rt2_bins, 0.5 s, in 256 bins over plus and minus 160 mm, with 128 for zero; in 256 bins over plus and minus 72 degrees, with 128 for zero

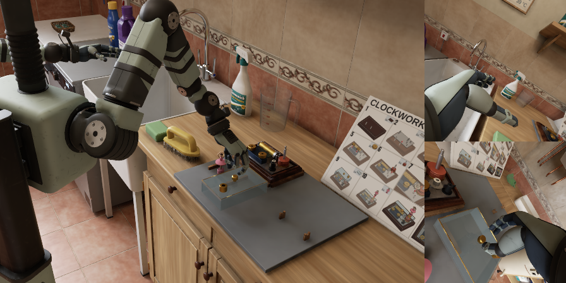R 371 -390 100, -1 -4 -100, -18 -98 4, 28, tips 12 19 104, 20 59 106, 5 60 105, -9 34 56. L 534 202 271, 19 -97 -15, -98 -19 0, 81, tips 13 10 103, 18 -89 104, 3 -89 105, -11 -90 102. Base. Camera -514 -808 761, 75 42 -51, 50 -86 3

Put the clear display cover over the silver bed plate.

0 128 128 117 128 128 128 166 128 128 128 128 128 128 128 128 128 128 128 128 128 128 128 128 128 128 0 128 128 128 128 128 128 128 128 128 128 128 128 128 128 128
